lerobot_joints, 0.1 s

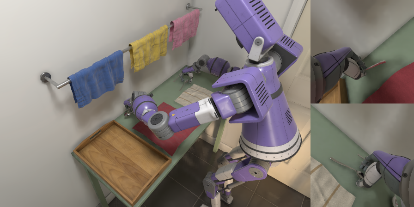R joints 39 29 -13 81 34 -59 -3, 557 -290 16, 0 0 -100, 99 16 0, 39, tips 15 20 125, 24 74 125, 7 74 125, -10 41 66. L joints 72 40 -68 75 45 -46 32, 610 221 47, 0 0 -100, -99 14 0, 0, tips 15 -40 124, 24 -53 125, 6 -53 125, -10 -43 56. Torso joints 482. Base. Camera -116 832 972, 49 -55 -68, -76 -65 -2
{"right_j1.pos": 39.4, "right_j2.pos": 29.3, "right_j3.pos": -12.6, "right_j4.pos": 81.5, "right_j5.pos": 33.7, "right_j6.pos": -59.3, "right_j7.pos": -3.0, "right_grip.pos": 41, "right_thumb_x.pos": 14.9, "right_thumb_y.pos": 19.7, "right_thumb_z.pos": 124.9, "right_index_x.pos": 23.7, "right_index_y.pos": 74.2, "right_index_z.pos": 125.2, "right_middle_x.pos": 6.6, "right_middle_y.pos": 74.2, "right_middle_z.pos": 125.4, "right_ring_x.pos": -10.0, "right_ring_y.pos": 40.5, "right_ring_z.pos": 66.1, "left_j1.pos": 72.1, "left_j2.pos": 40.5, "left_j3.pos": -68.1, "left_j4.pos": 75.0, "left_j5.pos": 45.1, "left_j6.pos": -46.5, "left_j7.pos": 32.5, "left_grip.pos": 0, "left_thumb_x.pos": 15.1, "left_thumb_y.pos": -39.5, "left_thumb_z.pos": 123.8, "left_index_x.pos": 23.9, "left_index_y.pos": -52.9, "left_index_z.pos": 125.1, "left_middle_x.pos": 5.9, "left_middle_y.pos": -53.1, "left_middle_z.pos": 125.1, "left_ring_x.pos": -10.2, "left_ring_y.pos": -42.8, "left_ring_z.pos": 55.9, "t1.pos": 482.4, "forward.pos": 0.0, "left.pos": 0.0, "turn_left.pos": 0.0}

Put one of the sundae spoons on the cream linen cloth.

{"right_j1.pos": 39.4, "right_j2.pos": 29.3, "right_j3.pos": -12.6, "right_j4.pos": 81.5, "right_j5.pos": 33.7, "right_j6.pos": -59.3, "right_j7.pos": -3.0, "right_grip.pos": 30, "right_thumb_x.pos": 14.9, "right_thumb_y.pos": 27.7, "right_thumb_z.pos": 123.9, "right_index_x.pos": 23.7, "right_index_y.pos": 70.2, "right_index_z.pos": 125.2, "right_middle_x.pos": 6.6, "right_middle_y.pos": 69.2, "right_middle_z.pos": 125.4, "right_ring_x.pos": -10.1, "right_ring_y.pos": 40.6, "right_ring_z.pos": 65.7, "left_j1.pos": 72.1, "left_j2.pos": 40.5, "left_j3.pos": -68.1, "left_j4.pos": 75.1, "left_j5.pos": 45.1, "left_j6.pos": -46.5, "left_j7.pos": 32.5, "left_grip.pos": 0, "left_thumb_x.pos": 18.1, "left_thumb_y.pos": -46.5, "left_thumb_z.pos": 121.8, "left_index_x.pos": 21.9, "left_index_y.pos": -47.9, "left_index_z.pos": 124.1, "left_middle_x.pos": 6.3, "left_middle_y.pos": -50.6, "left_middle_z.pos": 124.2, "left_ring_x.pos": -10.1, "left_ring_y.pos": -42.9, "left_ring_z.pos": 55.8, "t1.pos": 482.4, "forward.pos": 0.0, "left.pos": 0.0, "turn_left.pos": 0.0}
